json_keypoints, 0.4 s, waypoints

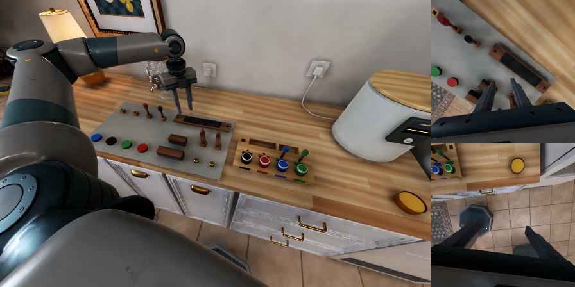R 369 -424 1226, 0 0 -100, 0 -100 0, 128. L 550 447 1062, 0 -1 -100, 86 -51 0, 42. Base. Head 30 50. Camera 121 39 1503, 56 32 -77, 50 -87 0
{"right": {"points": [369.7, -424.6, 1345.9, 369.5, -350.4, 1226.1, 369.4, -498.4, 1225.8]}, "left": {"points": [550.4, 448.2, 1181.8, 577.1, 431.6, 1061.9, 523.5, 463.0, 1061.7]}, "base": [0.0, 0.0, 0.000], "head": [0.523, 0.870]}

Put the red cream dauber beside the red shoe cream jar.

{"right": {"points": [369.8, -424.2, 1346.6, 369.7, -350.1, 1226.7, 369.7, -498.1, 1226.6]}, "left": {"points": [532.9, 620.8, 1181.5, 559.5, 605.1, 1061.5, 505.9, 636.4, 1061.6]}}
